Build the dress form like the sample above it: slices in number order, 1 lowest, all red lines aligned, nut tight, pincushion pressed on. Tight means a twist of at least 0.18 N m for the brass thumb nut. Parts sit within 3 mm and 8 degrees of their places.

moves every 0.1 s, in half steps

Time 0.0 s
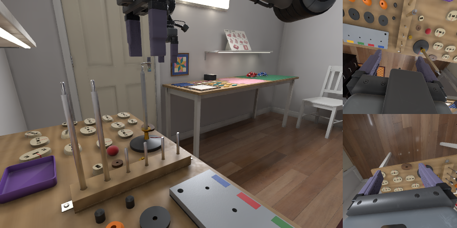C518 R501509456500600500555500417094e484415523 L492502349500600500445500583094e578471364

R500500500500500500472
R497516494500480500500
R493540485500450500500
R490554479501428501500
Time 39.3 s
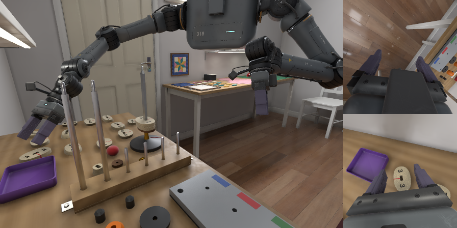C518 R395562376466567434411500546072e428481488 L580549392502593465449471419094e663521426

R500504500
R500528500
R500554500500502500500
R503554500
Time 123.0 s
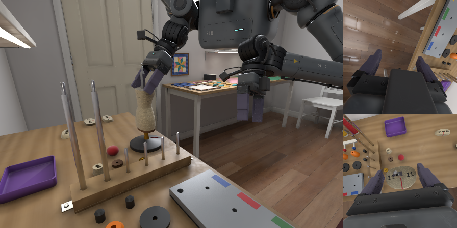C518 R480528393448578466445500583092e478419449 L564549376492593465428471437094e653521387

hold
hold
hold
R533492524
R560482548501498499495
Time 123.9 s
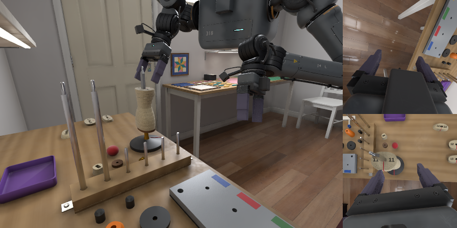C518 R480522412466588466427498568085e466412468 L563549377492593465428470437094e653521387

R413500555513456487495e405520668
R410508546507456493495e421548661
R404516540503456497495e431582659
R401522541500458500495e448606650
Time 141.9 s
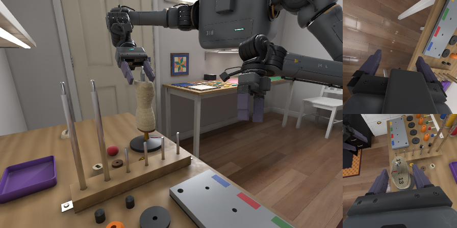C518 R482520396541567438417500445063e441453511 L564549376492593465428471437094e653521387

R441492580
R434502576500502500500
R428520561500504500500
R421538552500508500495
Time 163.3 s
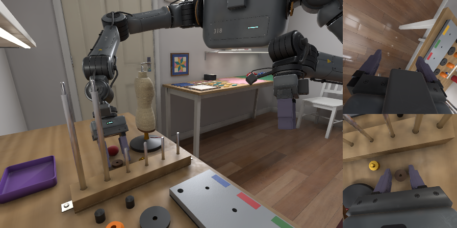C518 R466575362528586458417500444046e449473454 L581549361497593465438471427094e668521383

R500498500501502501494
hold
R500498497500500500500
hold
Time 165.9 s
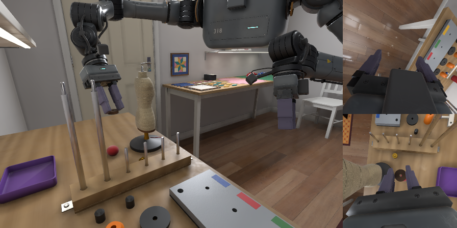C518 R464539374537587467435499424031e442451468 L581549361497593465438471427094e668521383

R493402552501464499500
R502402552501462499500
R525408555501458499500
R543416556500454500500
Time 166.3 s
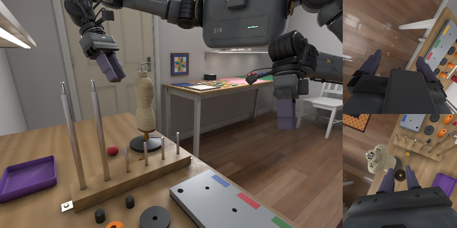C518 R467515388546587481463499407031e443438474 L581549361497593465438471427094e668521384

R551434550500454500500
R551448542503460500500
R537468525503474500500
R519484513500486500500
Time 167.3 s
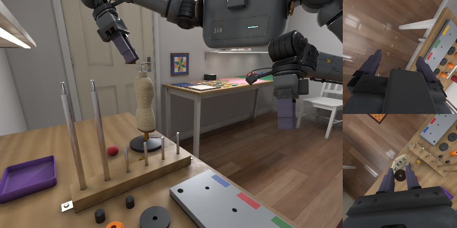C518 R476505396549587494488500401031e445430475 L581549361497593465438471427094e668521384

hold
R523500497
R544502495501498499500
R542502497
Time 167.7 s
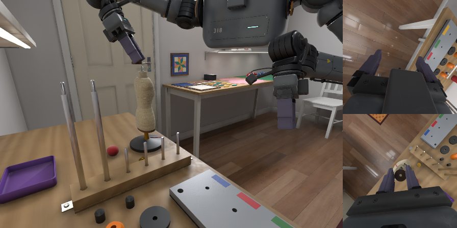C518 R482506395550587495489500401031e445431474 L582549361497593465438471427094e668521384

R530502498
R514502500
R504504499
R501508499
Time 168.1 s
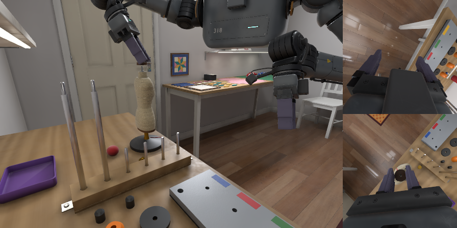C518 R485506395550587495489500401031e445431474 L581549361497593465438471427094e668521384

R500514500
R500518500
R500520500e499502501
R500514500
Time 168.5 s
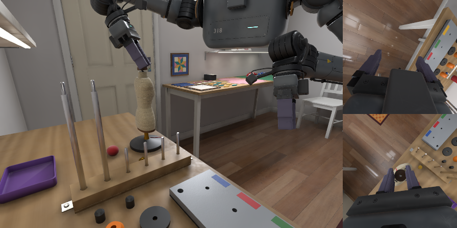C518 R485510395550587495489500401031e444432473 L582549361497593465438471427094e668521383

R500506500500500500515
R500504500
hold
hold
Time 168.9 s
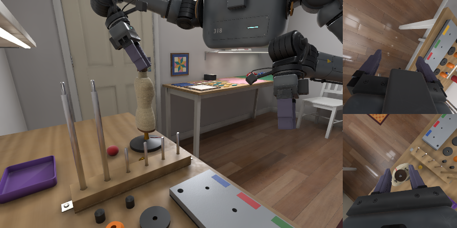C518 R485511395550587495489500401046e444432473 L581549361497593465438471427094e668521383

hold
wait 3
R491468494499504501494
R490444482499510504500
R508468452502524510500
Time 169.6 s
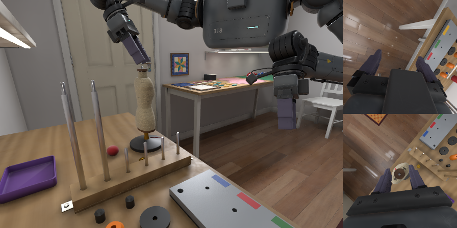C518 R484504393548587492485499401046e445430474 L581549361497593465438471427094e668521383

R530512423504538516500
R535544416506542517495
R523562422507538518500
R511578435509534520500
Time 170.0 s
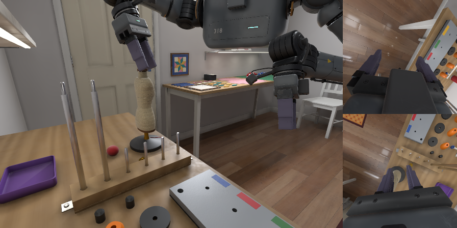C518 R490512376533593485458501409035e449432458 L582549361497593464438471427094e668521383

R504588445509532520500
R497596458510530518500e533530423
R491600466511528517500
R486602475513528515500
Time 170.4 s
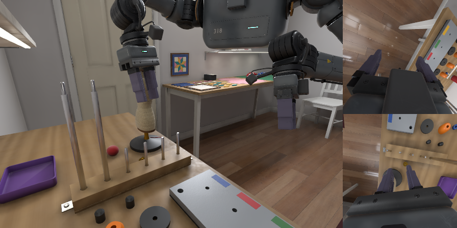C518 R490532366517598488438501421035e456438441 L582549361497593464438471427094e668521383

R483602483513528515500
R482602493513526515500
R482600502513526513500
R485590507511526511500
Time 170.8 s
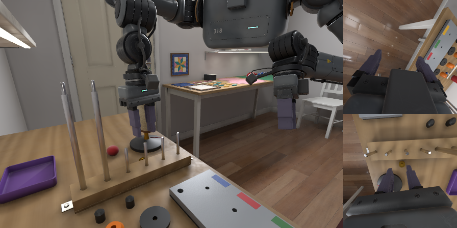C518 R486552364506600495425502434035e463451429 L581549361497593464438471427094e668521383

R486572511509522511500
R493540507504514507500
R497512503
hold
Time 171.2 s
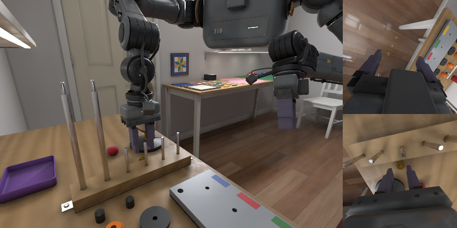C518 R484565365500600500416500445035e466457426 L582549361497593465438471427094e668521383

hold
R500500500
hold
R500506500
R500514500
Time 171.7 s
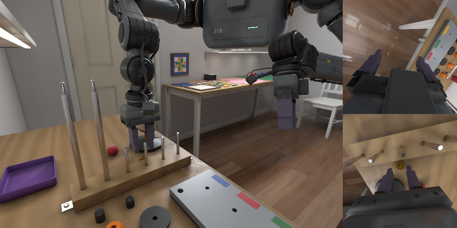C518 R484565365500600500416500445035e466457426 L581549361497593465438471427094e668521383

R499520501
R497520500
R499520499
R500520500
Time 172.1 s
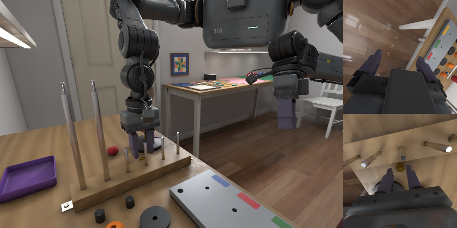C518 R484570365500600500417500445035e467460425 L581549361497593465438471427094e668521383

R500520500
R499520501
R499522501
R500522500
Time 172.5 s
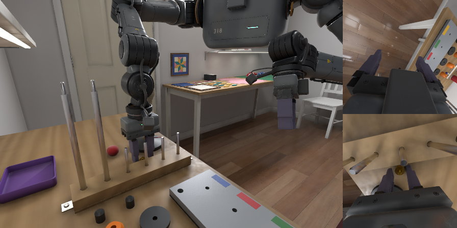C518 R483575366500600500417500445035e468463425 L581549361497593465438471427094e668521383

R500518500500500500494
R500512500
R500506500
R500504500
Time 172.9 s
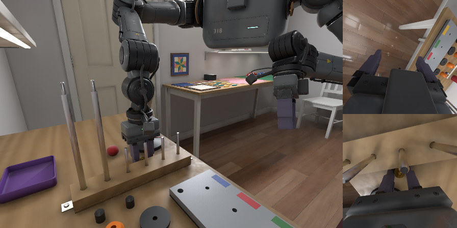C518 R483577365500600500416500445029e469465425 L581549361497593465438471427094e668521383

R501504501500500500494
hold
R501504501500500500494
hold
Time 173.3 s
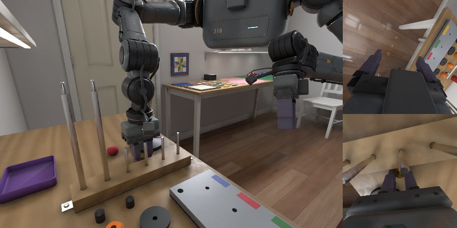C518 R483577365500600500417500445025e469465424 L581549361497593465438471427094e668521383

R501504501500500500494
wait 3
R499466501500498500500
R499426501500496500500
R490400499500490500500
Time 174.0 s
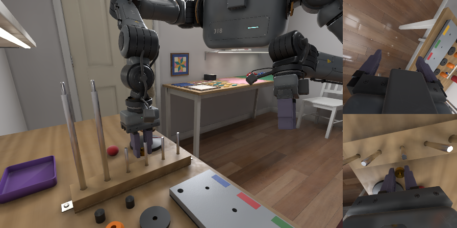C518 R483567366500600500418500443025e466460426 L582549361497593465438471427094e668521383

R480396500500484500500e482424519
R477396500500480500500
R476398502501478499500
R476398502501476499500
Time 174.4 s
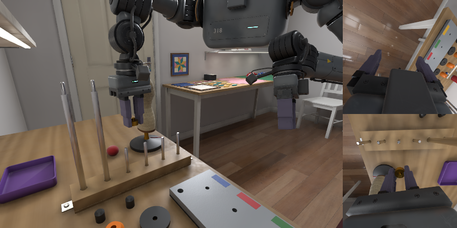C518 R478543366500600500428500431025e463444431 L582549361497593465438471427094e668521384

R475398500500474500500
R476398502500474500500
R476398502501476501500
R476398502501476501500
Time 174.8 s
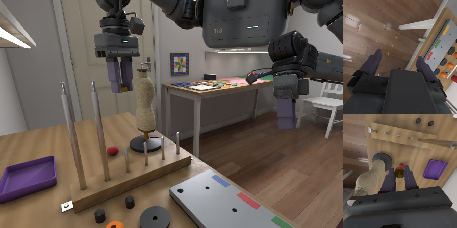C518 R473521366500600500443500418025e462430436 L581549361497593465438471427094e668521384

R477402509500474500500
R485420535500468500500
R496442567500462500500e482450564
R509476588501462499500
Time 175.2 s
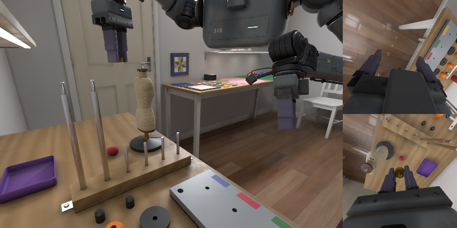C518 R470505374500600499463499407025e461418446 L581549361497593465438471427094e668521384

R516504597503464500500
R519514589501470501500
R515510571500476500500
R509506542501486499500
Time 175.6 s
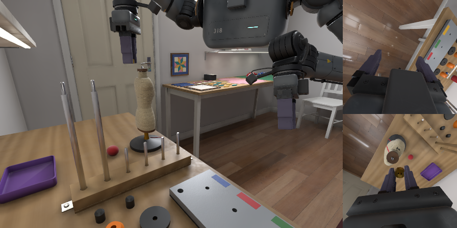C518 R474507394500600500487499401025e454416462 L582549361497594465438471427094e668521384

R503502520501494499500
R501502507
hold
R501500501
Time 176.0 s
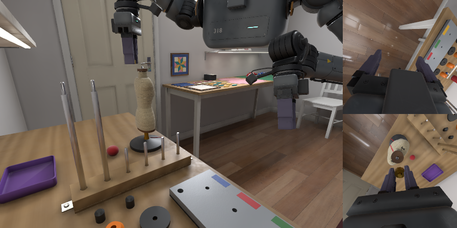C518 R474507396500600500488500401025e453417464 L582549361497593465438471427094e668521383

hold
hold
hold
R520502497500498500490
R538504495
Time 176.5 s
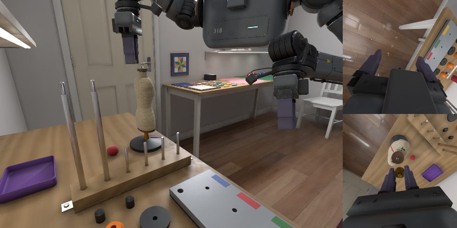C518 R476507396500600500489500401025e453417463 L581549361497593465438471427094e668521383

R537504497
R527502498
R513502498
R504506499
